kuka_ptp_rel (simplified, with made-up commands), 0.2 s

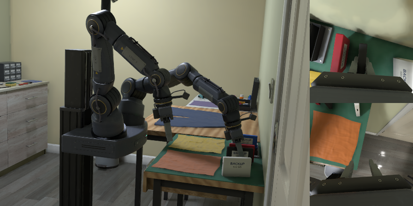R joints 5 4 -14 119 -16 42 -28, 375 -332 952, 20 6 -98, 30 -95 0, 46. L joints -27 79 12 42 -47 63 60, 643 -108 848, 30 6 -95, 19 -98 0, 19. Torso joints 494. Base. Camera 654 -1681 1305, -24 96 -16, 97 25 5

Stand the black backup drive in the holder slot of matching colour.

L: PTP_REL {A1 -0.66, A2 -1.92, A3 0.31, A4 -0.45, A5 0.78, A6 2.28, A7 -0.95}
L: GRIP(0.5)
